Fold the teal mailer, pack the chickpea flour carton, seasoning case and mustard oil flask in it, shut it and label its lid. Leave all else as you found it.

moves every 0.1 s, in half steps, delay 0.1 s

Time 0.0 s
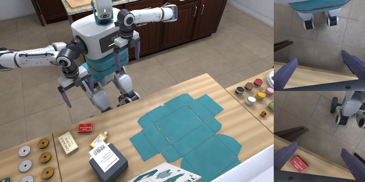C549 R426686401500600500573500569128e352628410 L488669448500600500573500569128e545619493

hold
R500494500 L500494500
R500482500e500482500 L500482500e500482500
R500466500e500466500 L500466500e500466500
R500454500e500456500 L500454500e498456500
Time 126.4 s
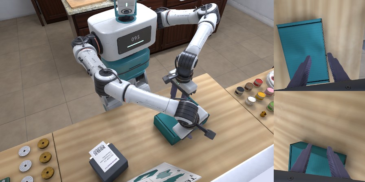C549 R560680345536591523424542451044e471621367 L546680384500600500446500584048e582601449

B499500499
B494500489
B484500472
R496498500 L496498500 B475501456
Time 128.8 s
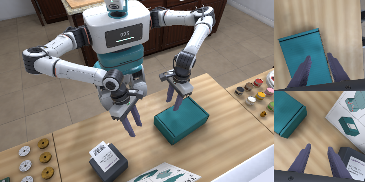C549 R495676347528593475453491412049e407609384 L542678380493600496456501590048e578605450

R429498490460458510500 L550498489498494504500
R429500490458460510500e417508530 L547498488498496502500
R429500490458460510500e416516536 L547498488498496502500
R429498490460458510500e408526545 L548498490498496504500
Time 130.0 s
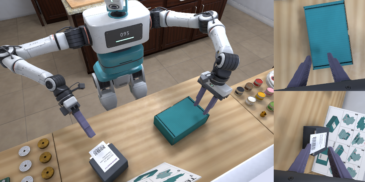C549 R450675340555556438536417457049e351632421 L573677373485598491446500584048e586612455

R500502500500498502500
R500500500
hold
hold
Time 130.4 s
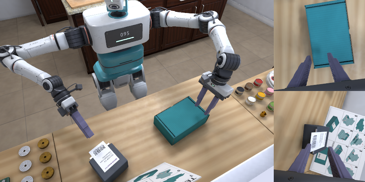C549 R449675340556556439538417459049e349633423 L574677373485598490446500584048e586612455

R506522492 L500500500500500500480
R511542485
R513550481
R513544479
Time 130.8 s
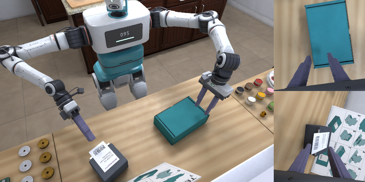C549 R451681338556556439538417459049e351632421 L574677373485598490446500584045e586612455

R519530475
R525516475
R523504477
R515500481
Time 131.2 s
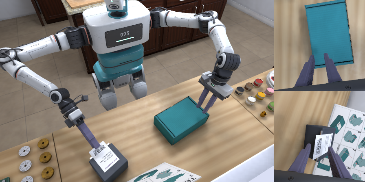C549 R455686332556556439538417459049e355630413 L574677373485598490446500584028e586612455

R507500490
hold
hold
R500498500500500500460
R500500500500500500460
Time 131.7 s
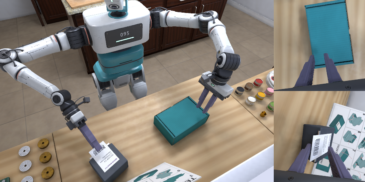C549 R457686331556556439538417459049e358629410 L574677373485598490446500584028e586612455

R500500500500500500460
R500500500500500500460
R500500500500500500480
hold
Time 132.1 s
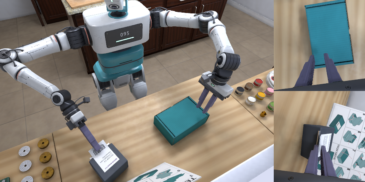C549 R457686331556556439538417459008e358629410 L574677373485598490446500584028e586612455

hold
hold
R500496500
R500482502
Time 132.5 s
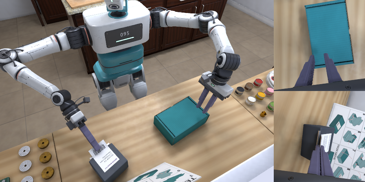C549 R457686331556556439538417459000e358629410 L574677373485598490446500584028e586612455

R500466502500498500500
R498454504
R496444502500498500500
R498440502
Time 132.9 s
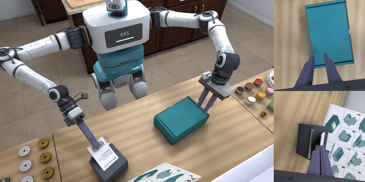C549 R457678331556556439538417459000e356628412 L574677373485598490446500584028e586612455

R504440504
R527450517500502500500
R558464529
R580482538500504500500
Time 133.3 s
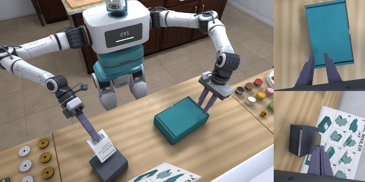C549 R460666334556556439538417459000e356626412 L574677373485598490446500584028e586612455

R592496541500506500500
R596500543500506500500
R596500543500506498500
R596500543500506498500
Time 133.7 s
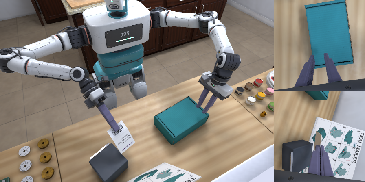C549 R481665343553556437537417457000e368620399 L574677373485598490446500584028e586612455

R596500545500504500500e603474443
R594500543500504500500e614472452
R594500543500506500500e618476460
R596500543500506500500e621484468
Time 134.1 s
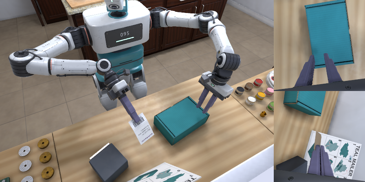C549 R502665352551556435535417456000e391614387 L574677373485598490446500584028e586612455

R596500545500504500500e623490480
R594500545500504500500e624492492
R596500545500506498500e624494502
R596500543500506498500
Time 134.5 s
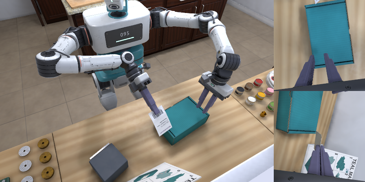C549 R523665362548556433533417454000e418611382 L574677373485598490446500584028e586612455

R594500543498504500500
R592506543498504500500
R584510540500504500500
R551508523
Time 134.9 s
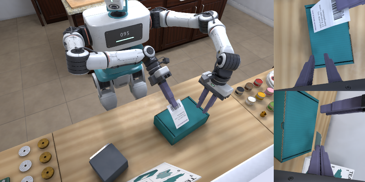C549 R543666371545556430531417453000e444612386 L574677373485598490446500584028e586612455

hold
R498500500
hold
R500502500 L500500498
